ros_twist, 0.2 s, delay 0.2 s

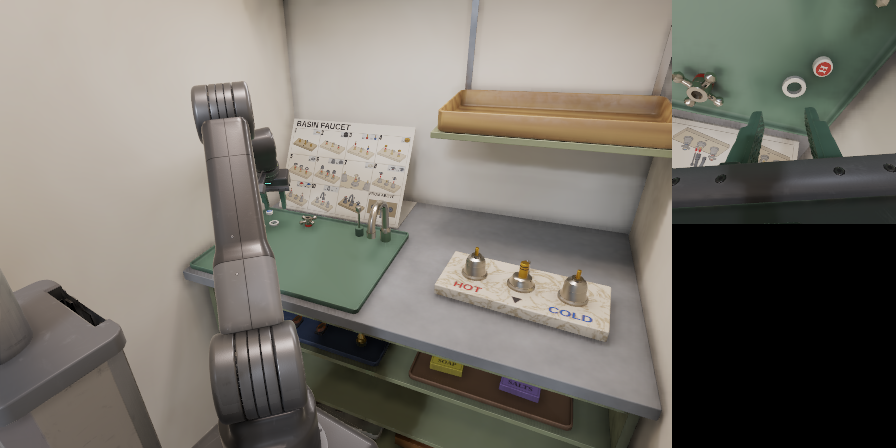R 607 493 77, 27 18 -94, -56 83 0, 40. Camera -201 -345 609, 70 53 -47, 58 -81 -6

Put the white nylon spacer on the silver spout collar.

twist: {linear: {x: -0.001, y: 0.004, z: -0.004}, angular: {x: 0.02, y: -0.03, z: 0.03}}
gripper: {position: 0.041}
